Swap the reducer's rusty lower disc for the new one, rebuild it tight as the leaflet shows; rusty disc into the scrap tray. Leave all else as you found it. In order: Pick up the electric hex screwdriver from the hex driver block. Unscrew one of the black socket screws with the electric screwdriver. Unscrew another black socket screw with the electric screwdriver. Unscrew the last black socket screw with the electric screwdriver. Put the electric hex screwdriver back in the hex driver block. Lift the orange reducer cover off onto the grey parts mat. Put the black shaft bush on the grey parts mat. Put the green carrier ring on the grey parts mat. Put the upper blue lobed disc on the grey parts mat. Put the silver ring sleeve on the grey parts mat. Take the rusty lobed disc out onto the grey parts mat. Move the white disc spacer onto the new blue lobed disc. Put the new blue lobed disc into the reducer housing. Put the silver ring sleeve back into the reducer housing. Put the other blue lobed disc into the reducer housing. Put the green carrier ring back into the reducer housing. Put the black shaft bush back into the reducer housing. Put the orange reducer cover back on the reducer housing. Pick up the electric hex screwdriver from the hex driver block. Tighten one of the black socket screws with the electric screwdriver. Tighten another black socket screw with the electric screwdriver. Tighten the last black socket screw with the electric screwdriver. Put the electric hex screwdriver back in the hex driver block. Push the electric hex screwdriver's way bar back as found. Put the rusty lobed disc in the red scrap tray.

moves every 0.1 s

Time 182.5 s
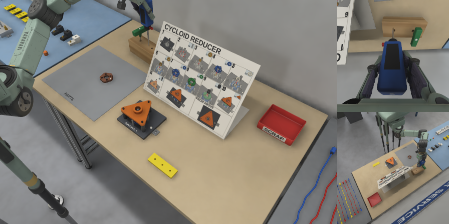C550 R477644505532590531429501571041e379634490

R511516517e505508502
R504510506
R502503500501500500500
hold
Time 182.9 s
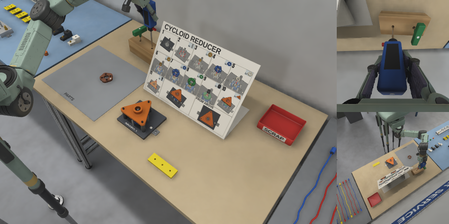C550 R480649509532589533428501569041e380636490

hold
hold
hold
R499500499
R499502499500501499500
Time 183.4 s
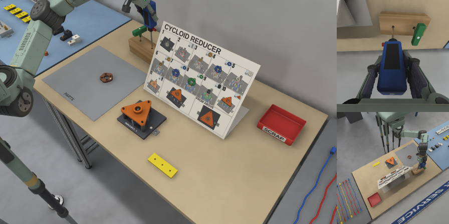C550 R480649509532589533428501569041e380636490

R499508499
R499516500
R500528500
R500536500
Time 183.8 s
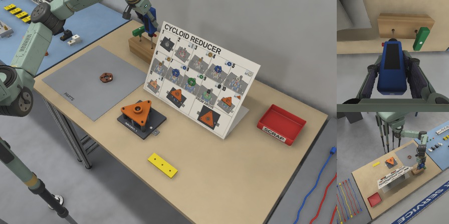C550 R480658509533589532428501570041e378641492

R500531500e493516507
R500521500e495509504
R500510499e497505502
R500505499e499503501
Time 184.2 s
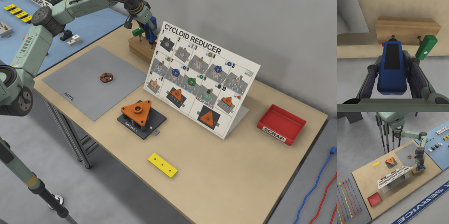C550 R480666509533589532428501570041e376646494

hold
R500500500500500500532
R500500500
hold
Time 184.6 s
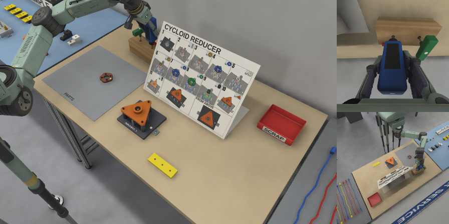C550 R480667509533589533428501570045e376646495

hold
hold
hold
hold
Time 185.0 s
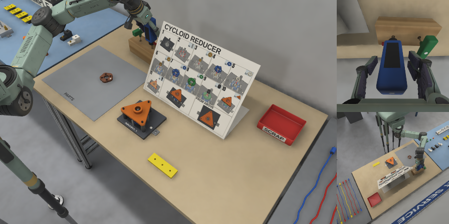C550 R480667509533589532428501570074e376646495

hold
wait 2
R495498495
R490495490502500498497
R483490482507500493500
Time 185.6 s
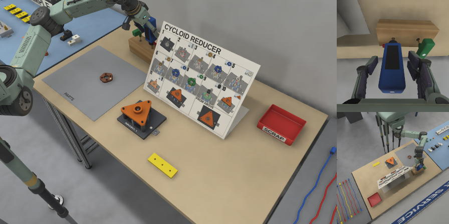C550 R477665506535587535428501570071e374646495

R477486475512499489496e464496503
R474485472514498488500e462494501
R475486472514498488500e466495500
R481490479509499492500e478496499
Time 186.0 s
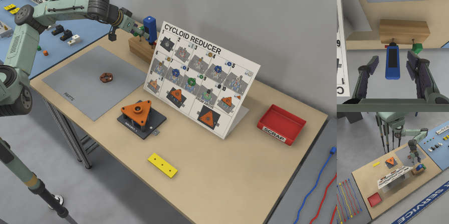C550 R467660495548571551427500568068e359645496

R487493486505501497500
R494497494507509505500
R498499498514518513500
R499500500520527520500
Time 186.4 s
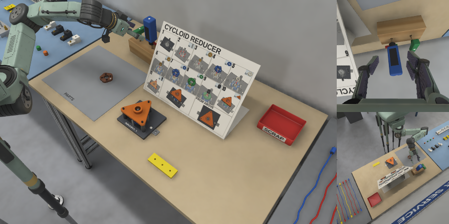C550 R464658492550569553437487576068e355643495

R500499500525532524500e492486495
R500499500528535527500
R500500500529536528500
R500500500528536528500e497500500
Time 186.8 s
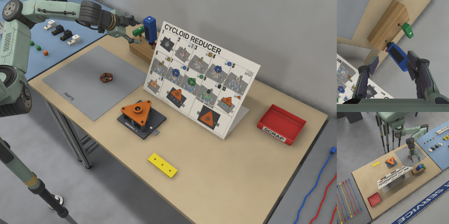C550 R464658492551567555490442580068e352637493

R500500500528536528500
R501500500529535528500e499501500
R500500500530535529500e499501500
R500500500530534529500
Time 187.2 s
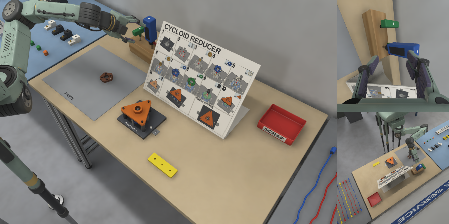C550 R464658492552564556557425533068e351638493

R500500501530534528500e498501500
R500500500530534529500
R500500500530534530500e498504502
R500499500530533529500e499502501
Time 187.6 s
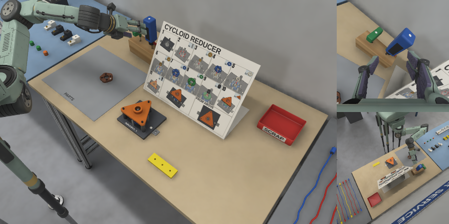C550 R464658492554562557584456469068e350637493

R500500500529531528500e498499499
R500500501525526524500e500503501
R501501501520521519500
R505506504511512511500
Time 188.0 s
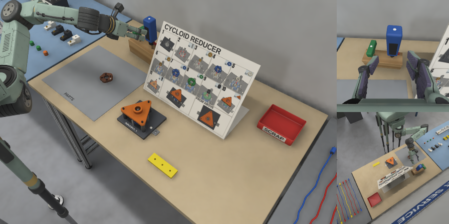C550 R465658493555560559574498433068e350638493

R510512509
R517519516
R522526522
R525530524
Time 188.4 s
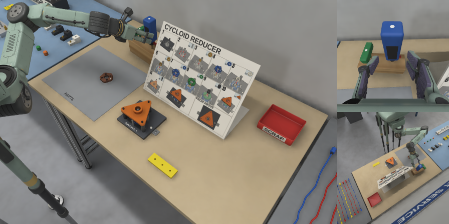C550 R472667500554560559573500432068e354642495

R525529523
R520523519
R514516514500500499489
R507508507
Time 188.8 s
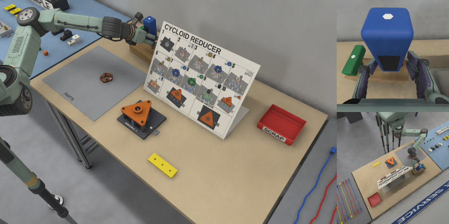C550 R480676507555560559573500432066e360648497

hold
R500500500
R500500500500500500489
R499500501
